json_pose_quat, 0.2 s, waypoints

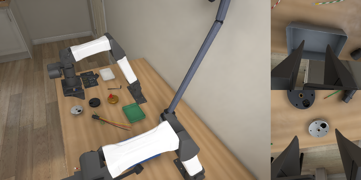R 399 -297 127, 6 -1 -100, 0 100 -1, 75. L 397 291 130, 3 2 -100, 3 100 2, 45. Camera 420 505 791, -30 -70 -65, -92 40 0
{"right": {"position": [0.399, -0.297, 0.127], "rotation": [0.029, 0.002, 1.000, -0.003], "gripper": 0.075}, "left": {"position": [0.397, 0.291, 0.130], "rotation": [0.015, 0.016, 1.000, 0.012], "gripper": 0.045}}

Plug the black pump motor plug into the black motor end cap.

{"right": {"position": [0.399, -0.300, 0.123], "rotation": [0.027, -0.020, 0.999, -0.008]}, "left": {"position": [0.393, 0.261, 0.132], "rotation": [0.027, 0.038, 0.999, 0.016]}}
